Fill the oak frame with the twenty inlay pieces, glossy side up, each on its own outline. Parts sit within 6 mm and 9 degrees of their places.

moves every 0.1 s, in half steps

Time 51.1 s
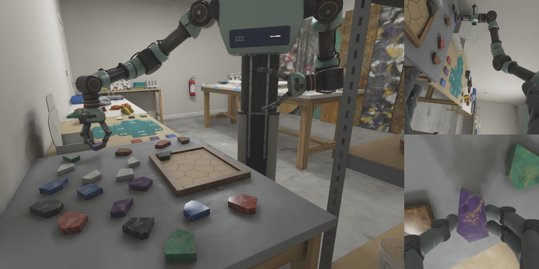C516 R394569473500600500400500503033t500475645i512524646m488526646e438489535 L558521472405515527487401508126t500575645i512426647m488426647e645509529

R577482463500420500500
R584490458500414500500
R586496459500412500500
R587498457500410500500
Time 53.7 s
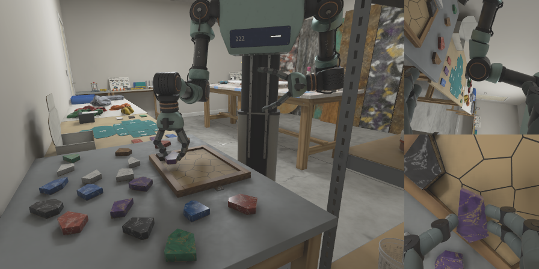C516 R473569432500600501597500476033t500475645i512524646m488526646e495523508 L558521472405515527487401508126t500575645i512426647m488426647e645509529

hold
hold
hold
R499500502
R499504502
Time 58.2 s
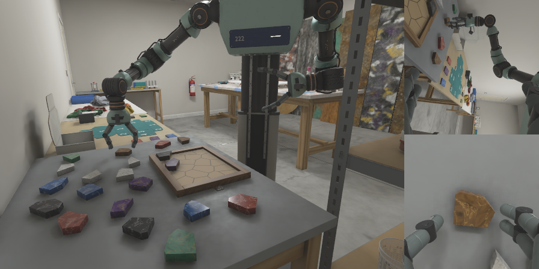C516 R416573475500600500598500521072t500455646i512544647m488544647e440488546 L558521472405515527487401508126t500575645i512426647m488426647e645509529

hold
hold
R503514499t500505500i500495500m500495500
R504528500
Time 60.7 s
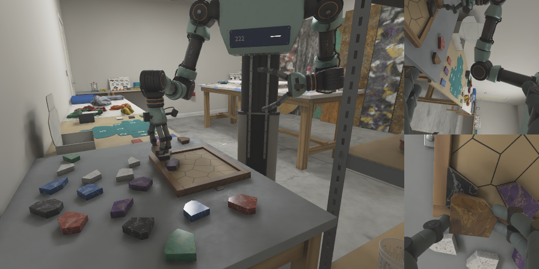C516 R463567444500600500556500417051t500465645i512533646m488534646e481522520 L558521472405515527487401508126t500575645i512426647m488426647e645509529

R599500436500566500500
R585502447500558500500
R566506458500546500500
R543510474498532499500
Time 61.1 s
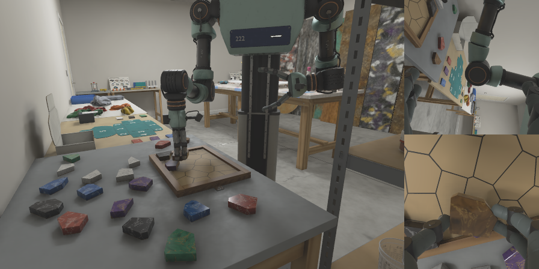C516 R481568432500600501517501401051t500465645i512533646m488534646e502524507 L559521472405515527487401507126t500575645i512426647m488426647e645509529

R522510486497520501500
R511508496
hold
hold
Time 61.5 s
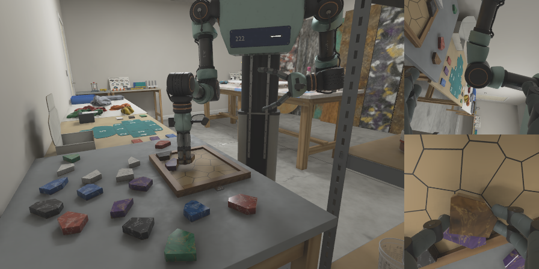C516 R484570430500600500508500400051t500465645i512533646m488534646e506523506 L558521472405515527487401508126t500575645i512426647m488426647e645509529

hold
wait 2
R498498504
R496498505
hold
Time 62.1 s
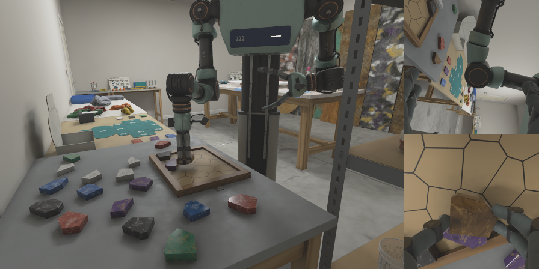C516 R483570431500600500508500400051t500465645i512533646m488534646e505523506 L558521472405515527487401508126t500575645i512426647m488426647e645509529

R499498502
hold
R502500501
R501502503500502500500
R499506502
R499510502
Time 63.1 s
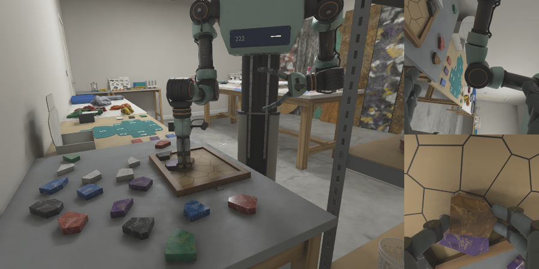C516 R483574431500600500507500400051t500465645i512533646m488534646e505523507 L558521472405515527487401508126t500575645i512426647m488426647e645509529

R499508502
hold
hold
hold
R502500501t500505500i500496500m500496500
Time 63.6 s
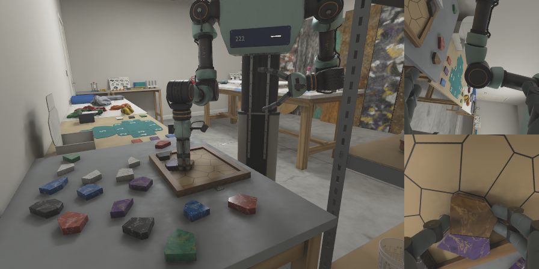C516 R483576431500600500507500400051t500465645i512533646m488534646e505523507 L558521472405515527487401508126t500575645i512426647m488426647e645509529

Rt500501500i500499500m500499500
Rt500498500i500501500m500501500
R499498502t500498500i500503500m500503500
R499488502t500497500i500504500m500504500
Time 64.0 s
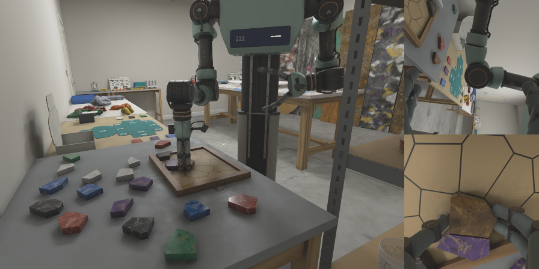C516 R483576431500600500507500400056t500463645i512535647m488536647e505523507 L558521472405515527487401508126t500575645i512426647m488426647e645509529

R496474503500502500500t500497500i500504500m500504500
R481462507500514500500t500497500i500504500
R460460514500530500500
R426470525500548500500
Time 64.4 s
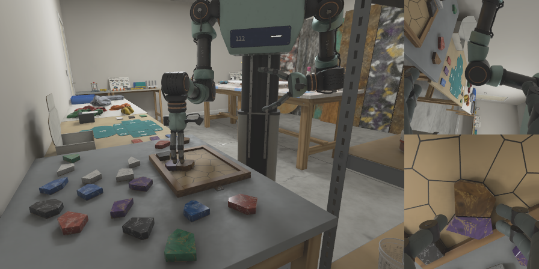C516 R478568432500600500493500400062t500460645i512539647m488539646e501524507 L559521472405515527487401507126t500575645i512426647m488426647e645509529

R400484534500562500500
R382494539501572498500
R375498540501576498500
R382500539500572500500
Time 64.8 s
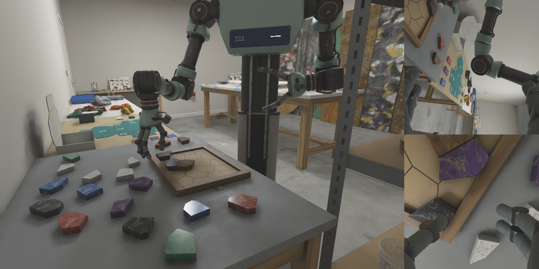C516 R453567440500600500445501416062t500460645i512539647m488539646e477520515 L558521472405515527487401508126t500575645i512426647m488426647e645509529

R393502536499566502500
R413508530500556500500
R436514523500544500500
R460520514499530502500
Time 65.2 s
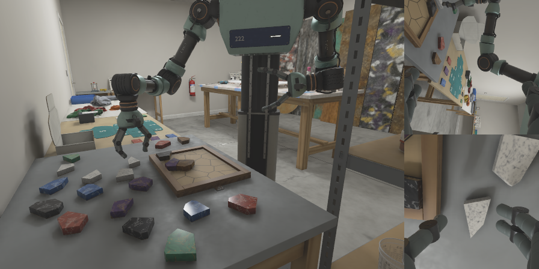C516 R436570445500600500418500442062t500460645i512539647m488539646e461513520 L558521472405515527487401508126t500575645i512426647m488426647e645509529

R481520508499520502500
R496512505500510500500
hold
hold
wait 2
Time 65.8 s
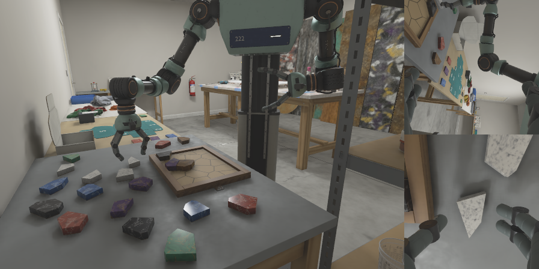C516 R435572446500600500415500448062t500460645i512539647m488539646e460513521 L558521472405515527487401508126t500575645i512426647m488426647e645509529

hold
R504498500
hold
R503498499
hold
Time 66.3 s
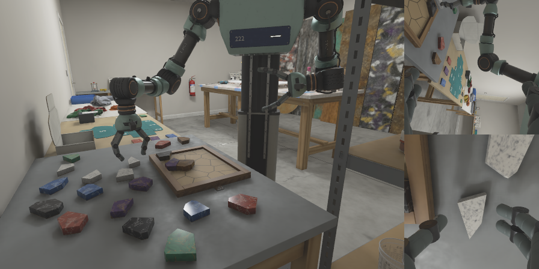C516 R435572446500600500415500448062t500460645i512539647m488539646e461513521 L558521472405515527487401508126t500575645i512426647m488426647e645509529

hold
R502514501t500504500i500496500m500496500
R501528503t500505500i500495500m500495500
R501528503t500505500i500495500m500495500
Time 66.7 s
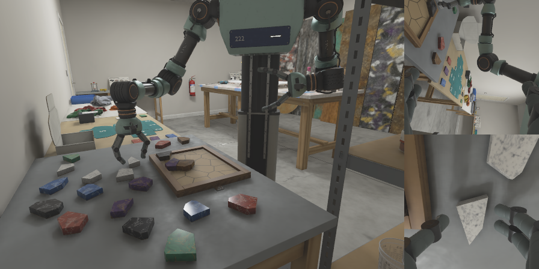C516 R435576446500600500415501448056t500463645i512536647m488536647e462513520 L558521472405515527487401508126t500575645i512426647m488426647e645509529

R499516502t500505500i500495500m500495500
R502508501t500505500i500495500m500495500
R502502501t500505500i500495500m500495500
Rt500505500i500495500m500495500
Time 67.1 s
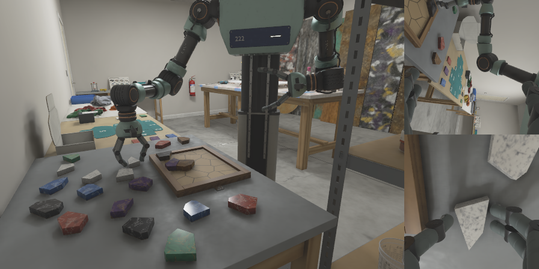C516 R435578446500600500415500448045t500469645i512531647m488531647e463514520 L558521472405515527487401508126t500575645i512426647m488426647e645509529

Rt500505500i500495500m500495500
Rt500505500i500495500m500495500
Rt500505500i500495500m500495500
Rt500505500i500495500m500495500
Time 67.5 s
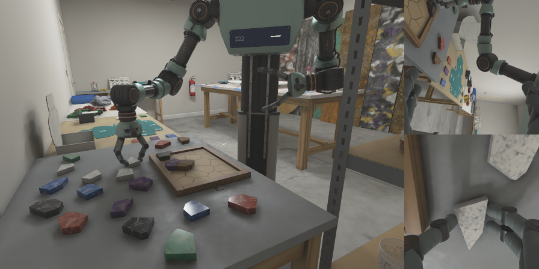C516 R435578446500600500415500448034t500474645i512526647m488525647e463514520 L558521472405515527487401508126t500575645i512426647m488426647e645509529

Rt500502500i500495500m500495500
Rt500499500i500500499m500495500
Rm500495500
Rt500503499i500497499m500499499
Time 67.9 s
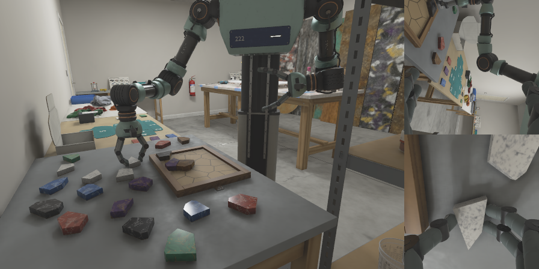C516 R435578446500600500415500448033t500473646i512525646m488521647e463514520 L558521472405515527487401508126t500575645i512426647m488426647e645509529

R502496501t500508498i500494499m500498499
R502484501t500512497i500492499m500496498
R504470502500498500500t500512497i500492498m500494498
R518456509500482500500t500510497i500491498m500493498
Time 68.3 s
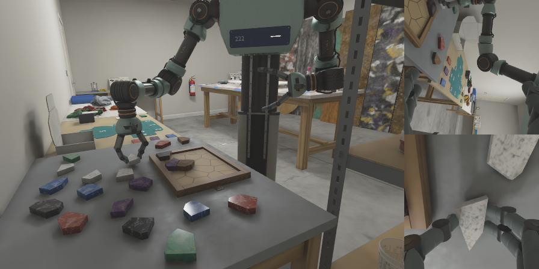C516 R435574446500600500416500446030t500476645i512525647m488522646e462513520 L558521472405515527487401508126t500575645i512426647m488426647e645509529

R538450518500462500500
R570458531500442500500
R600474541500428500500
R622488546500418500500
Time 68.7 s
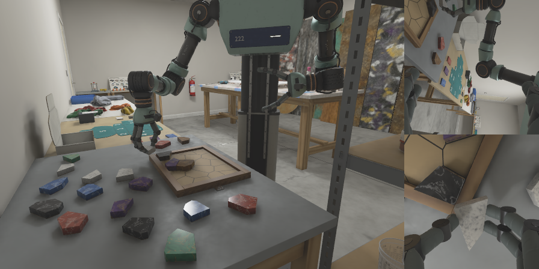C516 R451567452500600500447500415030t500476645i512525647m488522646e465515529 L558521472405515527487401508126t500575645i512426647m488426647e645509529

R625496548500416500500
R623500549500416500500
R609500545501424498500
R593502537501436498500
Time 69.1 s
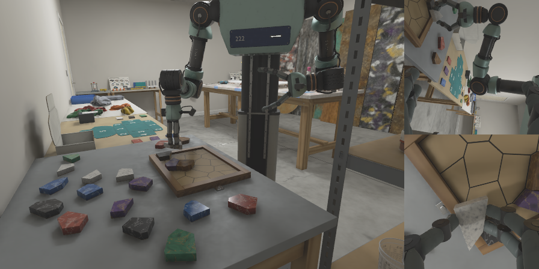C516 R475567462500600500501500400030t500476645i512525647m488521646e487521538 L558521472405515527487401508126t500575645i512426647m488426647e645509529

R575504529500450500500
R551508519500464500500
R530510512502476501500
hold
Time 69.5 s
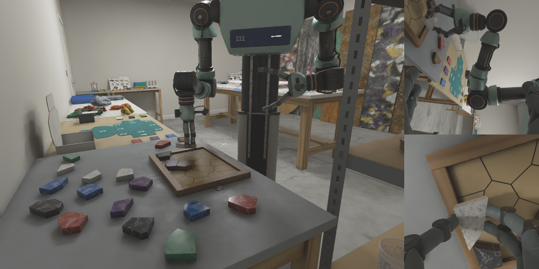C516 R485569465499600500524500403030t500476645i512525647m488521646e504523541 L559521472405515527487401508126t500575645i512426647m488426647e645509529

R504502502501496498500
hold
hold
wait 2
R498500499
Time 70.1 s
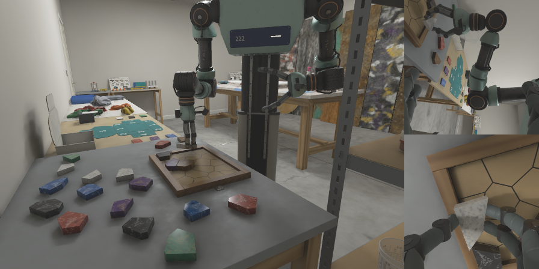C516 R485569466500600500525500403030t500476645i512525647m488521646e505523541 L558521472405515527487401508126t500575645i512426647m488426647e645509529

hold
hold
hold
R500502500499504502500
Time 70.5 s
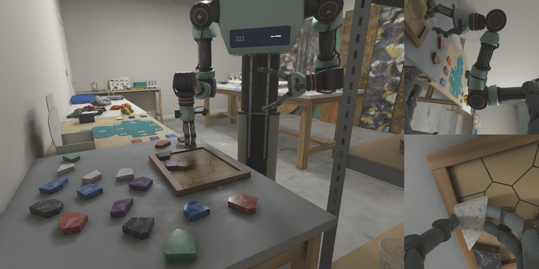C516 R485569465500600500525500403030t500476645i512525647m488521646e504523541 L558521472405515527487401508126t500575645i512426647m488426647e645509529

R501506498499508502500
R502512501
R500514500
R499514502
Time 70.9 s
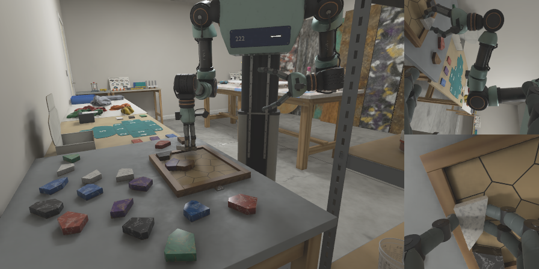C516 R485572465499600500521500402030t500476645i512525647m488521646e505522541 L558521472405515527487401508126t500575645i512426647m488426647e645509529

R500512500
R500510500i500490497
R500508500
hold
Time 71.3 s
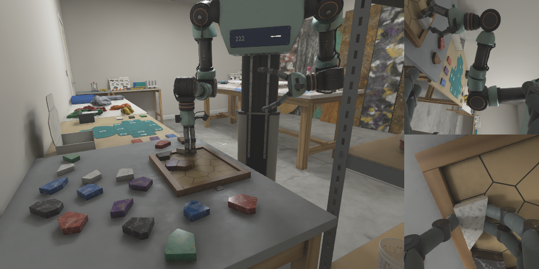C516 R485574465499600500521500402030t500476645i512524646m488521646e505522541 L558521472405515527487401508126t500575645i512426647m488426647e645509529

hold
hold
R501500503t500505499i500495499m500497499
R501502503t500501500i500500501m500500501
Rt500499500i500502500m500502500
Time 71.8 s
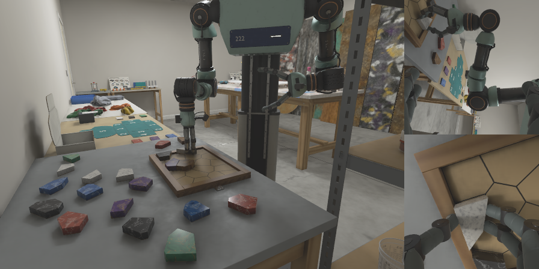C516 R485574465499600500521500402031t500476645i512526647m488523647e506522542 L558521472405515527487401508126t500575645i512426647m488426647e645509529

R500500500t500497500i500502500m500503500
R500494500t500495500i500503499m500503499
R500484500t500491500i500507500m500509500
R500470500t500484500i500515500m500516500
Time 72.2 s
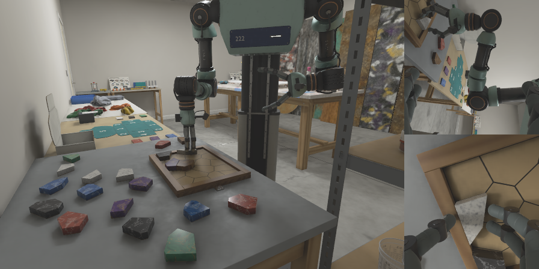C516 R485573465499600500521500402044t500469646i512531647m488528647e506522541 L558521472405515527487401508126t500575645i512426647m488426647e645509529

R500462500t500484500i500515500m500518500
R500466500
R500478500
hold
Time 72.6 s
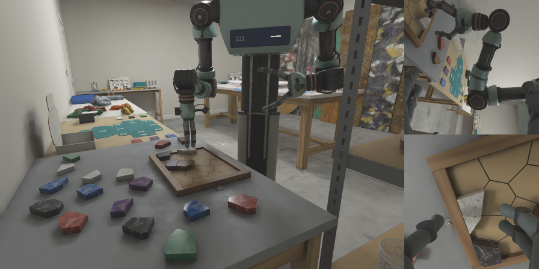C516 R485567465499600500521500402071t500455646i512543647m488543646e505523541 L558521472405515527487401508126t500575645i512426647m488426647e645509529

R499496502
Ri500501500
hold
B499500500
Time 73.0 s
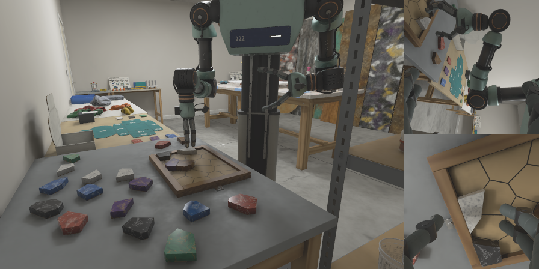C516 R485567465499600500521500402072t500455646i512544647m488544646e505523541 L558521472405515527487401508126t500575645i512426647m488426647e645509529

B493505500
B481512501
B467520501
B456527501
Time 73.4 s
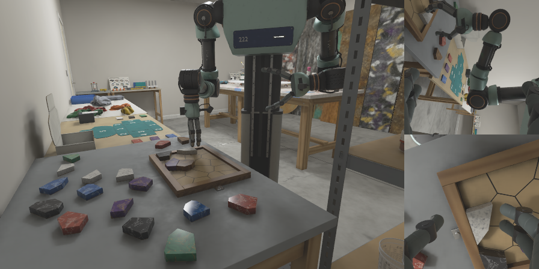C516 R492567471500600501522501402072t500455646i512544647m488544646e511523546 L565521478405515527486401507126t500575645i512426647m488426647e651509535

B451531501
B451530501
B456526501
B465521501
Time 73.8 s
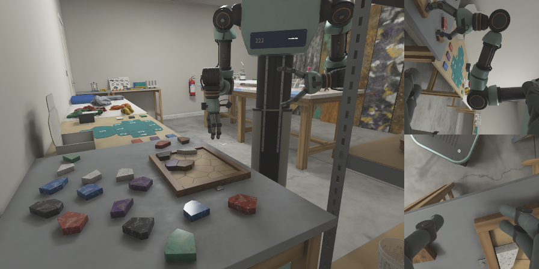C516 R511566489499600500522500402072t500455646i512544647m488544646e528523562 L585521496405514526487401508126t500575645i512426647m488426647e668509551

B480513500
hold
R493504492501502498500
hold
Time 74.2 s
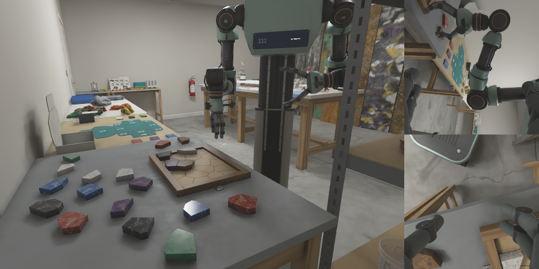C516 R513567490500600500521500402072t500455646i512544647m488544646e532523566 L587521497405515526487401507126t500575645i512426647m488426647e672509555

hold
hold
hold
hold
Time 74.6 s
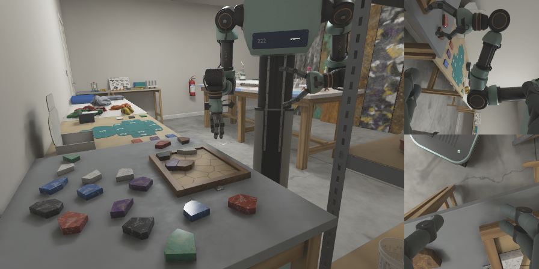C516 R513567490500600500521500402072t500455646i512544647m488544646e532523566 L587521498405515526487401508126t500575645i512426647m488426647e673509555

hold
hold
hold
R488498503500496500500
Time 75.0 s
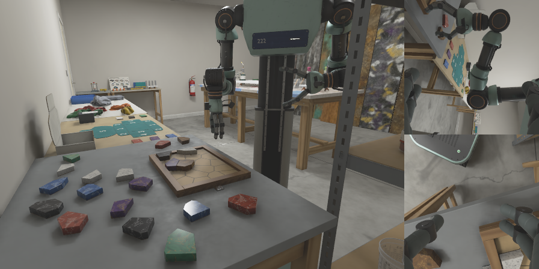C516 R513567490500600500521500402072t500455646i512544647m488544646e532523566 L586521497405515526487401507126t500575645i512426647m488426647e673509555

R477498507500492500500
R458498509500486500500
R441500512500480500500
R422500516500474500500
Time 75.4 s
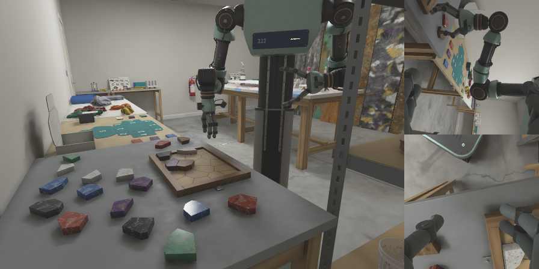C516 R503567492499600500533500406072t500455646i512544647m488544646e517521569 L587521497405515526487401508126t500575645i512426647m488426647e673509555

R407500518501470498500
R396500519501466498500
R388498522498462499500
R387498524498462499500
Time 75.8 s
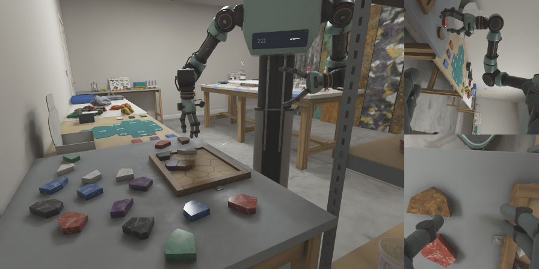C516 R481567496500600500556500417072t500455646i512544647m488544646e486505575 L586521497405515526487401508126t500575645i512426647m488426647e673509555

R390498523500464500500
R396502519500466500500
R406504517500468500500
R424514515500472500500
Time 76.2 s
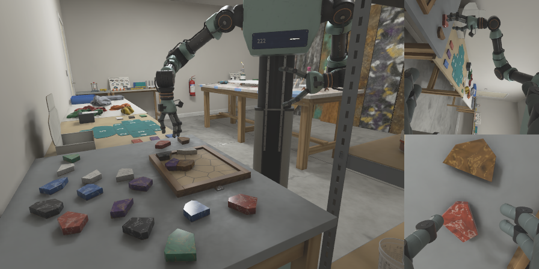C516 R459568500501600500574500432072t500455646i512544647m488544646e468485575 L586521497405515526487401508126t500575645i512426647m488426647e673509555

R446522512499478502500
R470524508499484502500
R487520505499490502500
R497512501
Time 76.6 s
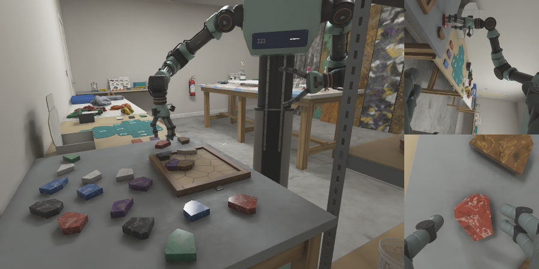C516 R453573502500600500580500440072t500455646i512544647m488544646e468486575 L586521497405515526487401508126t500575645i512426647m488426647e673509555

hold
hold
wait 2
R504498502
hold
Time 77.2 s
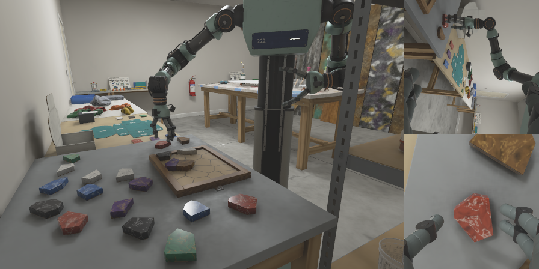C516 R453573502500600500580500440072t500455646i512544647m488544646e469487575 L586521497405515526487401508126t500575645i512426647m488426647e673509555

R504496502
hold
hold
hold
R502514501500498500500t500505500i500495500m500495500
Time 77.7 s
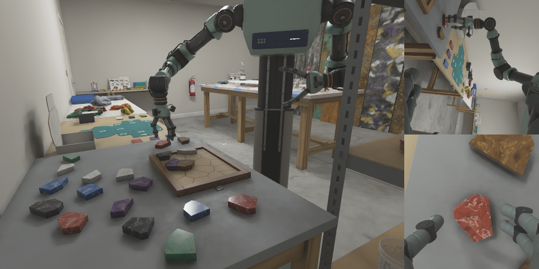C516 R454573502500600500580500440072t500455646i512544647m488544646e469487575 L586521497405515526487401508126t500575645i512426647m488426647e673509555

R502528501
R504530500t500505500i500495500m500495500
R503518499t500505500i500495500m500495500
R502508501t500505500i500495500m500495500
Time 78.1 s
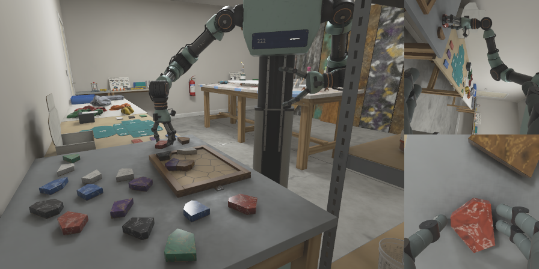C516 R454578502500600500581500441061t500460646i512539647m488539646e473493574 L586521497405515526487401508126t500575645i512426647m488426647e673509555

Rt500505500i500495500m500495500
Rt500505500i500495500m500495500
Rt500505500i500495500m500495500
Rt500500499i500495500m500500501
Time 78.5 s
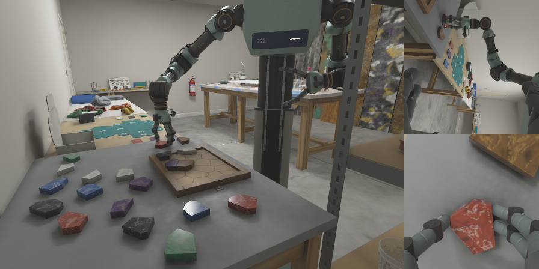C516 R454579502500600500581500441051t500465646i512533647m488535647e473493574 L586521497405515526487401508126t500575645i512426647m488426647e673509555

Rt500499500i500495500m500501500
Rt500504499i500498499m500497499
R503496499t500509499i500497499m500494499
R503486499t500513498i500494499m500492499
R504472497500502500500
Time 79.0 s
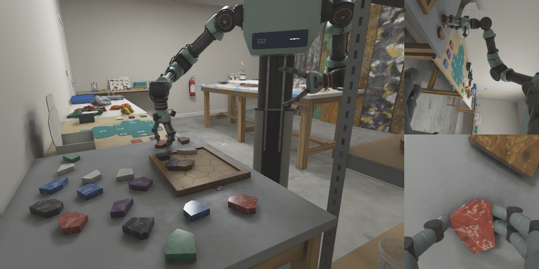C516 R454578502500600500581500441050t500466645i512532646m488534647e472492574 L586521497405515526487401508126t500575645i512426647m488426647e673509555

R508456488500512500500i500492499m500491499
R518446475500526500500
R536456446500540500500
R555472420500550500500
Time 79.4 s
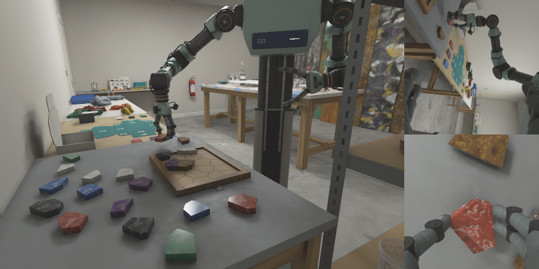C516 R457569496500600500570500428049t500467645i512532647m488534647e470491572 L586521498405515526487401508126t500575645i512426647m488426647e673509555

R569486400500558500500
R573492393502560501500
R574496389502562501500
R573498393500560500500
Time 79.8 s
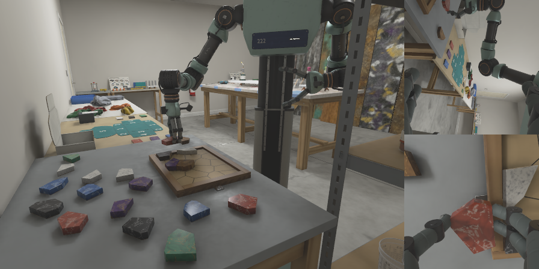C516 R471567474500600501533500406049t500467645i512532647m488534647e490513551 L586521497405515526487401508126t500575645i512426647m488426647e673509555

R572500395500560500500
R572498395500562500500
R572498395499562502500
R571498396499560502500
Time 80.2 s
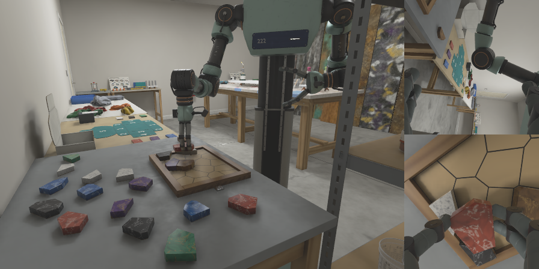C516 R486567452501600501490501401049t500467645i512532647m488534647e509519527 L586521497405515526487401507126t500575645i512426647m488426647e673509555

R570498398499558502500
R562498412499552502500
R551502429498544499500
R541504442498536499500
